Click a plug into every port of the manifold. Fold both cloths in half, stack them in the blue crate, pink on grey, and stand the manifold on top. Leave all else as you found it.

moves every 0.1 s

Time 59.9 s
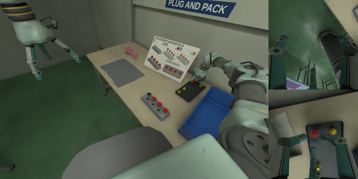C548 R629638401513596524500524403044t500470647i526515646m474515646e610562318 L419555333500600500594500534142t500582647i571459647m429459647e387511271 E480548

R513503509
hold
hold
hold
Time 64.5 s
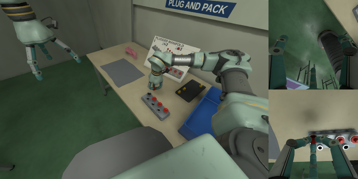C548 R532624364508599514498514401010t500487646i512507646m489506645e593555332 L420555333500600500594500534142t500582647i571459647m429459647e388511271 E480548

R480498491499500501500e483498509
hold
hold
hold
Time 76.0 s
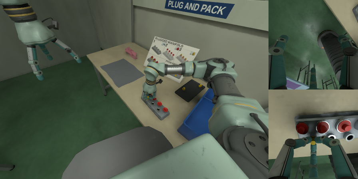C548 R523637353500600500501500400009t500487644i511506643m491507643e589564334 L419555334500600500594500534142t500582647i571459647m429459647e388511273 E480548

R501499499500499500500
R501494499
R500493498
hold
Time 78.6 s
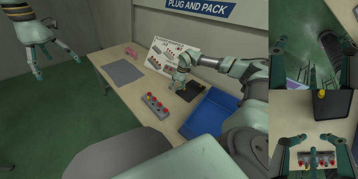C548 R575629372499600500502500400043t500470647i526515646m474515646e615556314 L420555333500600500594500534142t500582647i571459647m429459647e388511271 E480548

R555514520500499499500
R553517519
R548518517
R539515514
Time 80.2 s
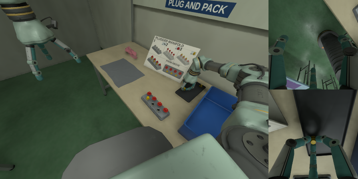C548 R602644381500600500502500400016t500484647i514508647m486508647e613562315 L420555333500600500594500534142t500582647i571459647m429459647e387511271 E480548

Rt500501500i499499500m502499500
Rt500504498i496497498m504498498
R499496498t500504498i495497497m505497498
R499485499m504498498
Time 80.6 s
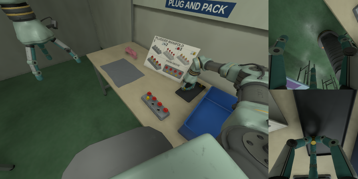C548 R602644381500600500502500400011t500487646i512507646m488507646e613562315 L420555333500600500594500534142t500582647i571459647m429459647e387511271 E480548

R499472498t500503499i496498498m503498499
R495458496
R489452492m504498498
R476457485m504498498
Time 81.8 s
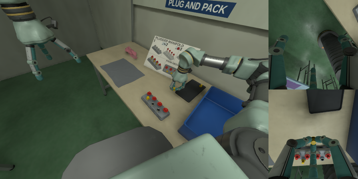C548 R567623361500600500502500400012t500487646i512507646m488507646e617554312 L420555333500600500594500534142t500582647i571459647m429459647e388511271 E480548

R449499470e483501518
R449498470
R450498470i497498499
R450499470
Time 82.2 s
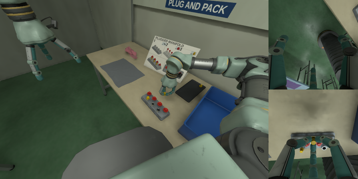C548 R548623350500600500502500400012t500487646i512507646m488507646e610555319 L420555333500600500594500534142t500582647i571459647m429459647e388511271 E480548

R453499472
R460499476
R470498482
R483498489m502499499
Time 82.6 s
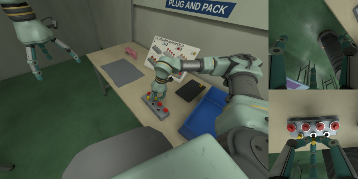C548 R532623341500600500502500400012t500487646i512507647m488507646e601556327 L420555333500600500594500534142t500582647i571459647m429459647e388511271 E480548

R493498494i498499499m501499500
Rt500501500
R500499499
hold
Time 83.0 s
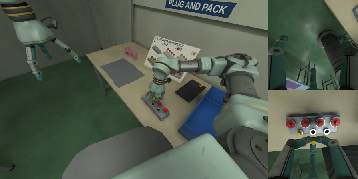C548 R531623340500600500502500400012t500487647i512507647m487507647e599556327 L420555333500600500594500534142t500582647i571459647m429459647e388511271 E480548

Ri499499499m501500499
hold
R500504499
R501514500
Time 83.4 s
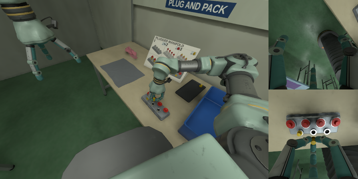C548 R531624340500600500502500400012t500487647i512508646m487508646e599557327 L420555333500600500594500534142t500582647i571459647m429459647e388511271 E480548

R502522500499500500500t500501500i499499500
R501522500
R501519500t500501499
R500516499
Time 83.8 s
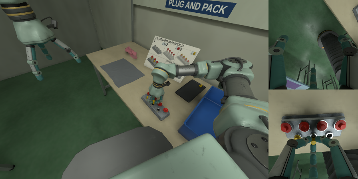C548 R531632341500600499502499400013t500487647i512508647m487508646e599561327 L420555333500600500594500534142t500582647i571459647m429459647e388511271 E480548

R500515499
R499514499i499499499
R499513500i497498498m502499499
R499516501t500503499i495497498m503498499
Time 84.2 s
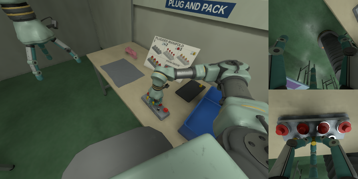C548 R531636341500600499502499400012t500487646i513508646m488508645e599564328 L420555333500600500594500534142t500582647i571459647m429459647e388511272 E480548

R500518501t500505498i493495497m506496498
hold
R500513500
R500507500
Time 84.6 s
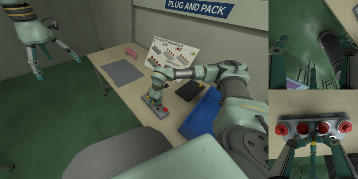C548 R531637343500600499501499400011t500488646i513507645m488508645e598564329 L420555334500600500594500534142t500582647i571459647m429459647e388511273 E480548

R501500499
R501494498t500505498i492496498
R500492497t500506498i491495497m507495497
R500492497t500507497i491495496m508494496
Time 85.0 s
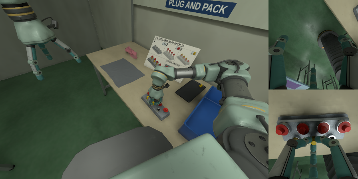C548 R531636341500600498502498400011t500488646i512507646m488507646e599563327 L420555333500600500594500534142t500582647i571459647m429459647e388511271 E480548

Ri490494494m510494494
Rt500506497i492495496m508496496
R499495498t500504498i494497497m505498497
Rt500503498i495498498m504499498
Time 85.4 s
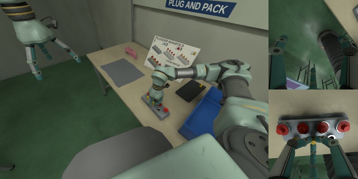C548 R531635341500600499502499400011t500487646i512506647m488507646e599563327 L420555333500600500594500534142t500582647i571459647m429459647e388510271 E480548

Rt500502499i497499498m502499499
R499498499t500501499i499499499m502499499
R500500499t500499500i501500500m500499500
Rt500498500i502500500m499500500
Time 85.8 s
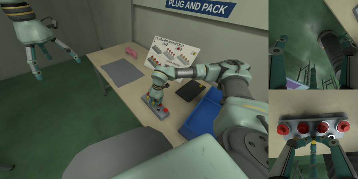C548 R531635341500600499502499400012t500487646i513507647m487508646e599563327 L420555333500600500594500534142t500582647i571459647m429459647e388511271 E480548

R500498499t500497500i503501500m497501500
R501488499t500495500i504502499m496502499
R505477501t500488500i509506500m490505500
R519476507502500499500t500486500i511507500m489506500e514483492
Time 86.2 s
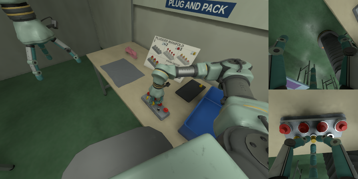C548 R532632341500600499502499400023t500481646i517509646m483510646e600561327 L420555333500600500594500534142t500582647i571459647m429459647e388511271 E480548

R535483514503500498500e524484484
R549491520503501498500
R554496523503501498500
R556499524503501498500
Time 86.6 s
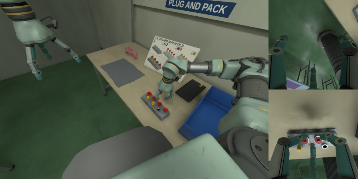C548 R548627348502600503501503400043t500470646i526515646m475515646e610556319 L420555333500600500594500534142t500582647i571459647m429459647e388511271 E480548

R556499524504500497500
R556498524504500497500
R556498523504500497500
R555498523504500497500
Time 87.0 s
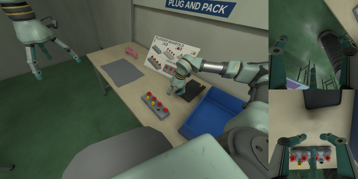C548 R566627357504600506501506400043t500470646i526515646m474515646e619555309 L420555333500600500594500534142t500582647i571459647m429459647e388511271 E480548

R555498524504501497500
R556499524504501498500
R556499524504501498500
R556500523504500497500
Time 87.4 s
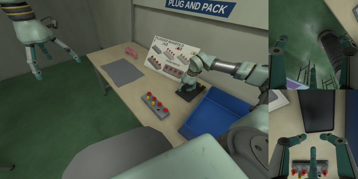C548 R591627368507599511500512401043t500470646i526515646m474515646e624555302 L420555333500600500594500534142t500582647i571459647m429459647e388511271 E480548

R555502523504500497500
R555506523504500497500
R554508523504501498500e498500505
R554511523504501498500
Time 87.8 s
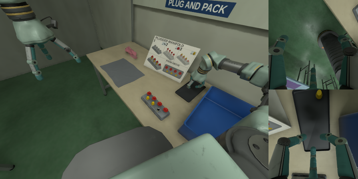C548 R612630377510598516500516401043t500470646i526515646m474515646e625556301 L420555333500600500594500534142t500582647i571459647m429459647e387511271 E480548

R554512523504500498500
R553514523503500497500
R551513522503500497500
R543510519503501498500
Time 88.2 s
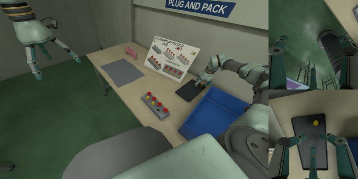C548 R632636386513597519500519402043t500470646i526515646m474515646e620558307 L419555333500600500594500534142t500582647i571459647m429459647e387511271 E480548

R534507514503501498500
R519503507
R508501501
R501498499
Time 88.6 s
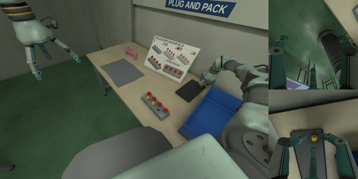C548 R641638390514597521500521402043t500470646i526515646m474515646e616561311 L419555333500600500594500534142t500582647i571459647m429459647e387511271 E480548

hold
hold
R498505499t500503500i497499500m502499500
R498511499500499500500t500511500i490494500m510495500
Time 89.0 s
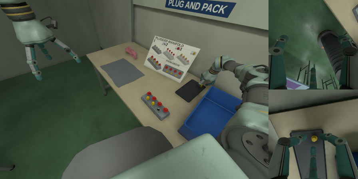C548 R641640391515597521500522402041t500472646i525514647m475514646e616561312 L419555333500600500594500534142t500582647i571459647m429459647e387511271 E480548

R498513498t500511500i490494500m510494500
R498510498t500511500i490494500m510494500
R498506498t500502500i497498499m502498499
Rt500506498i492495497m507496497
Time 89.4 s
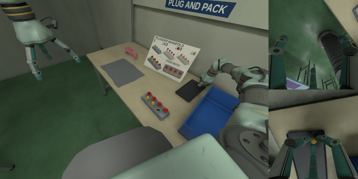C548 R641644391514597521501522402019t500482646i515509646m485509646e615564313 L419555333500600500594500534142t500582647i571459647m429459647e387511271 E480548

Rt500501500i499499500m501500500
Rt500505498i493496497m507496497
Rt500508497i490494495m511494495
R499495498t500511495i486492492m514492492
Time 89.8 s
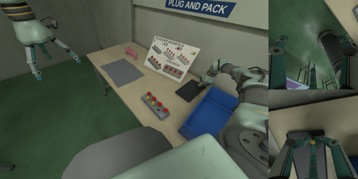C548 R641644391514597521501522402010t500486645i511506645m489507645e615564313 L419555333500600500594500534142t500582647i571459647m429459647e387511271 E480548

R499484498
R499470498
R494457495
R487451491
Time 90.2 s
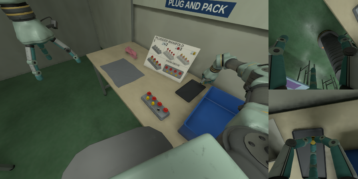C548 R640633390514597521501522402010t500487645i511506645m489507645e618560310 L419555333500600500594500534142t500582647i571459647m429459647e387511271 E480548

R473458483500500501500
R461472475499500501500
R453486470498500501500
R449494469498500501500
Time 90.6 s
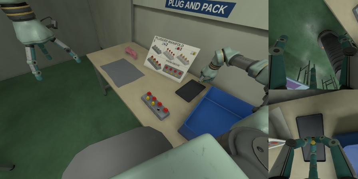C548 R626623381514597520500521402010t500487645i511506645m489507645e625554301 L419555333500600500594500534142t500582647i571459647m429459647e387511271 E480548

R448498469498500501500
R448499468498500502500
R448498468498500502500
R448498467498500502500
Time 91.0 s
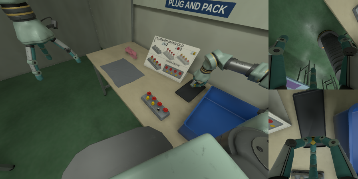C548 R606623370512597519500519402010t500487645i511506645m489507645e628554295 L419555333500600500594500534142t500582647i571459647m429459647e387511271 E480548

R448498468498500501500
R448499468498500501500
R448499469498500502500
R448499469
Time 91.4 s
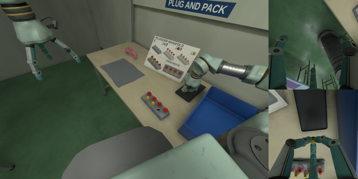C548 R587623358511598517500517401010t500487645i511506645m489507645e628555296 L420555333500600500594500534142t500582647i571459647m429459647e387511271 E480548

R449499468498500501500e490497517 Le502500502
R449498468498500501500
R449497469498500501500
R449498468498500502500
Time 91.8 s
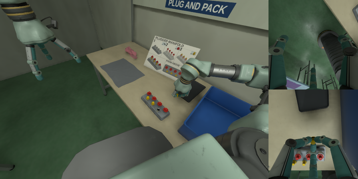C548 R568623347510598515499515401010t500487645i511506645m489507645e624554303 L420555333500600500594500534142t500582647i571459647m429459647e388510271 E480548

R449499468498500502500
R449499469
R449499469498500501500
R451499470498500501500i487494493m512492493
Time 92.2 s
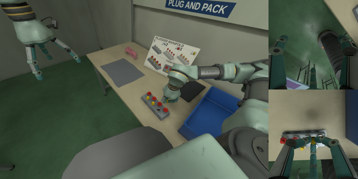C548 R549623335508599513499513401010t500487645i511506645m489507645e614555315 L420555333500600500594500534142t500582647i571459647m429459647e388510271 E480548

R459499474498500501500
R469499480e473502524
R483498488e483499514
hold
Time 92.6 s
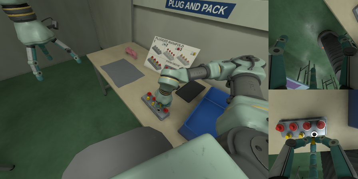C548 R539624329508599512499512401009t500487645i511506645m489506645e604556324 L420556333500600500594500534142t500582647i571459647m429459647e388510271 E480548

hold
R500498499
hold
R499501499
R499510499
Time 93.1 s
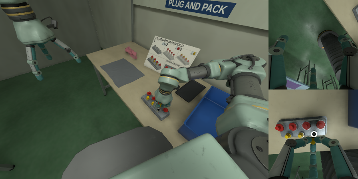C548 R538624329507599511499511401009t500487645i511506645m489506645e603556325 L420555333500600500594500534142t500582647i571459647m429459647e388510271 E480548

R500519499501500499500
R500522499
R500520499501499499500
R500517499
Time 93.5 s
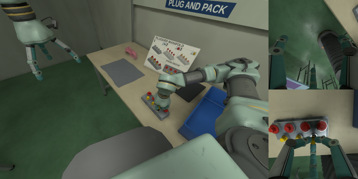C548 R538631329508599512499512401009t500487645i511506645m489506645e602560325 L420555333500600500594500534142t500582647i571459647m429459647e388510271 E480548

R500515499
R500514499
R499514500
R499515501
